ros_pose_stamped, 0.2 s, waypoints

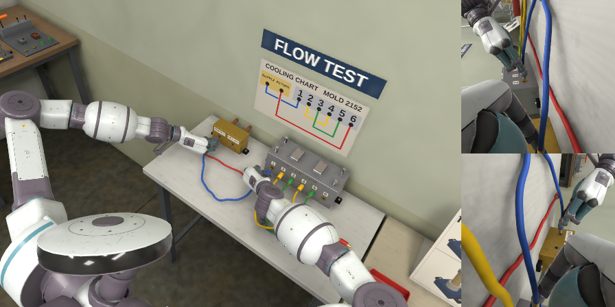R 822 -18 46, 88 -1 -48, 1 100 -1, 2, tips 21 42 153, 24 73 156, 9 56 78. L 822 247 46, 88 -5 -48, 2 100 -8, 2, tips 22 -42 153, 24 -73 155, 9 -56 78. Base. Camera 25 -362 1080, 57 37 -74, 60 -80 7
right_pose: {position: {x: 0.8217, y: -0.0182, z: 0.0456}, orientation: {x: -0.001, y: 0.861, z: -0.007, w: 0.508}}
right_gripper: {position: 0.0022}
right_thumb: {thumb_x: 0.0209, thumb_y: 0.0417, thumb_z: 0.1531}
right_index: {index_x: 0.0243, index_y: 0.0726, index_z: 0.1561}
right_middle: {middle_x: 0.0091, middle_y: 0.0560, middle_z: 0.0778}
left_pose: {position: {x: 0.8216, y: 0.2469, z: 0.0464}, orientation: {x: -0.012, y: 0.860, z: -0.039, w: 0.509}}
left_gripper: {position: 0.0023}
left_thumb: {thumb_x: 0.0217, thumb_y: -0.0418, thumb_z: 0.1534}
left_index: {index_x: 0.0238, index_y: -0.0733, index_z: 0.1555}
left_middle: {middle_x: 0.0086, middle_y: -0.0557, middle_z: 0.0779}
base: {forward: 0.0000, left: 0.0000, turn_left: 0.000}

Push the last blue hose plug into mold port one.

right_pose: {position: {x: 0.8291, y: -0.0200, z: 0.0459}, orientation: {x: -0.001, y: 0.861, z: -0.007, w: 0.508}}
right_gripper: {position: 0.0000}
right_thumb: {thumb_x: 0.0219, thumb_y: 0.0524, thumb_z: 0.1501}
right_index: {index_x: 0.0253, index_y: 0.0613, index_z: 0.1519}
right_middle: {middle_x: 0.0090, middle_y: 0.0560, middle_z: 0.0777}
left_pose: {position: {x: 0.8276, y: 0.2502, z: 0.0476}, orientation: {x: -0.009, y: 0.861, z: -0.038, w: 0.507}}
left_gripper: {position: 0.0000}
left_thumb: {thumb_x: 0.0217, thumb_y: -0.0548, thumb_z: 0.1494}
left_index: {index_x: 0.0258, index_y: -0.0613, index_z: 0.1515}
left_middle: {middle_x: 0.0086, middle_y: -0.0558, middle_z: 0.0782}
base: {forward: -0.0001, left: 0.0000, turn_left: 0.000}
